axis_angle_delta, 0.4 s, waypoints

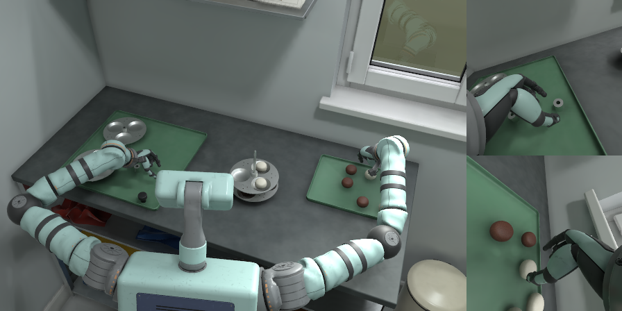R 685 -495 61, 16 -20 -97, 82 58 2, 36, tips 13 6 104, 12 72 105, 6 36 62. L 593 217 54, 0 -47 -88, -100 1 0, 27, tips 13 -12 104, 13 -66 105, 6 -37 62. Base. Camera -476 -177 1155, 73 9 -68, 12 -99 0

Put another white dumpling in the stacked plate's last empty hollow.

right position: 0.7 -1.7 -0.2; rotation: -0.77 -0.16 0.61 3.3; thumb: 0.0 0.1 0.0; index: 0.0 0.0 0.0; middle: 0.0 0.0 0.0
left position: 0.0 0.0 0.0; gripper: 2.7; thumb: 0.0 0.0 0.0; index: 0.0 -0.1 0.0; middle: 0.0 0.0 0.0
base: 0.0 0.0 0.0
